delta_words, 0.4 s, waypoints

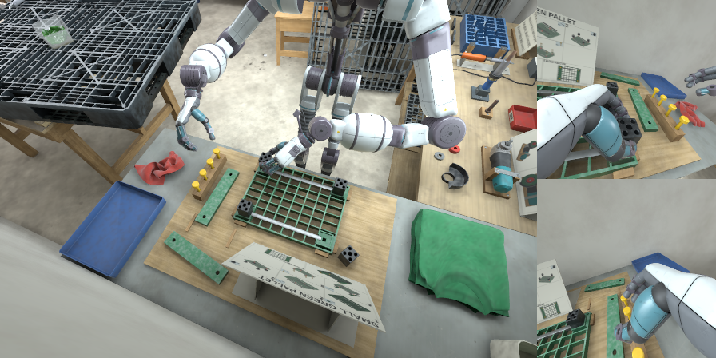R -292 734 636, 46 71 -54, -76 0 -64, 60, tips 22 18 153, 30 98 155, 6 98 155. L -46 837 615, -69 67 27, 37 0 93, 41, tips 21 -27 153, 30 -87 155, 6 -88 154. Base. Camera 1726, -4 85 53, 100 5 0

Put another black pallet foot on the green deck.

R right 0 open 1t500499500i500500500m500499500 L down 3 away 1 tipaway 1 close 15t501483497i500513497m500506498 B500500500
